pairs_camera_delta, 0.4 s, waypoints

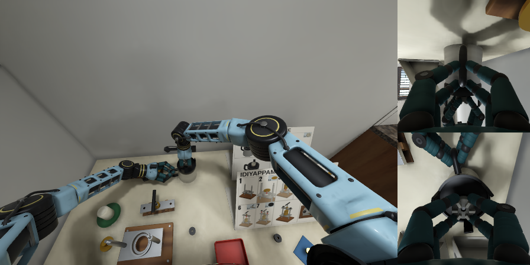R -65 152 688, 0 69 72, -7 -72 69, 11, tips 19 -14 128, 19 14 129, -19 13 129, -19 -14 129. L -150 214 721, 84 19 52, -26 -69 68, 6, tips 19 10 131, 19 -12 130, -19 -13 130, -19 10 131. Base. Head -6 46. Camera 735, 0 -70 -72

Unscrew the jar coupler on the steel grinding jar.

R: position x=+0 y=-1 z=-1 rotation rx=-0.3 ry=-32.3 rz=-33.3 grip=-2 thumb thumb_x=+0 thumb_y=-1 thumb_z=+0 index index_x=+0 index_y=+2 index_z=+0 middle middle_x=+0 middle_y=+2 middle_z=+0 ring ring_x=+0 ring_y=-1 ring_z=+0 | L: position x=+0 y=+0 z=+0 rotation rx=+0.0 ry=+0.1 rz=-0.1 grip=-6 thumb thumb_x=+0 thumb_y=-28 thumb_z=-16 index index_x=+1 index_y=+43 index_z=-37 middle middle_x=+0 middle_y=+43 middle_z=-34 ring ring_x=+1 ring_y=-42 ring_z=-38 | base forward=+0 left=+0 turn_left=+0.0
